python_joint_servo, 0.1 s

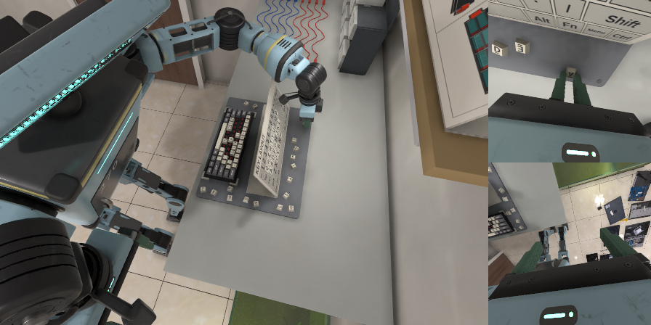R joints 19 136 36 120 141 -85 46, 344 -262 335, 0 0 -100, 0 -100 0, 110. L joints 110 49 -92 77 83 -75 -151, 614 368 26, 15 0 -99, 1 100 0, 15. Torso joints 415. Base. Camera 530 -233 770, -12 46 -88, 97 24 -1
right.servo_j([0.332, 2.376, 0.636, 2.089, 2.464, -1.487, 0.801])
right.gripper.move(0.110)
left.servo_j([1.915, 0.862, -1.602, 1.349, 1.452, -1.311, -2.642])
left.gripper.move(0.015)
torso.move(0.415)
base.move(0.000, 0.000, 0.000)

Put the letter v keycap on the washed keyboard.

right.servo_j([0.331, 2.378, 0.636, 2.088, 2.464, -1.487, 0.801])
left.servo_j([1.915, 0.861, -1.601, 1.346, 1.453, -1.311, -2.643])
left.gripper.move(0.007)
